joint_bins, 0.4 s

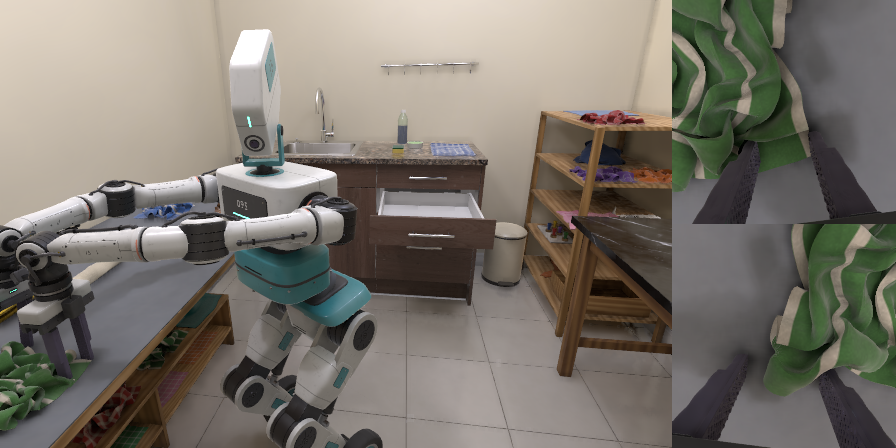R joints 95 11 -96 41 -91 85 -94, 666 -162 799, 16 -7 -99, 82 57 9, 71. L joints 97 -7 -102 40 104 -88 -10, 578 -14 795, 0 0 -100, -83 -57 0, 49. Torso joints 201. Base. Camera 679 865 1351, -66 -66 -35, -70 72 -2

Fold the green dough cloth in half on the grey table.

128 129 128 131 128 128 130 142 129 130 126 135 125 130 134 98 128 128 128 128
